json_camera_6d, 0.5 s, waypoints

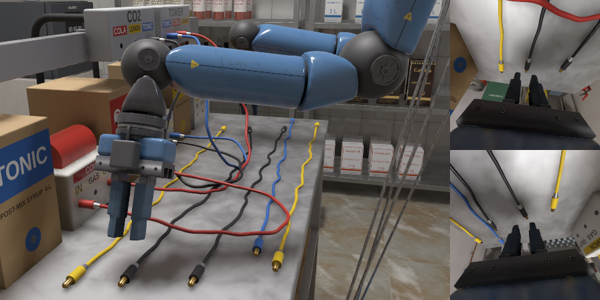R 68 -113 1282, 9 73 68, -97 -7 21, 21. L -130 106 623, -11 99 -10, 97 8 -25, 21. Base. Camera 364, 0 -95 -31
{"right": {"position": [0.068, -0.113, 1.282], "rotation": [-0.206, 0.680, -0.704, -0.974, -0.075, 0.213], "gripper": 0.021}, "left": {"position": [-0.130, 0.106, 0.623], "rotation": [0.235, 0.124, 0.964, 0.966, 0.084, -0.246], "gripper": 0.021}, "base": [0.000, 0.000, 0.000]}

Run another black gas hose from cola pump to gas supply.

{"right": {"position": [0.069, -0.099, 1.283], "rotation": [-0.104, 0.685, -0.721, -0.994, -0.039, 0.107], "gripper": 0.021}, "left": {"position": [-0.127, 0.132, 0.627], "rotation": [0.228, 0.124, 0.966, 0.968, 0.081, -0.238], "gripper": 0.021}, "base": [0.000, 0.000, 0.000]}
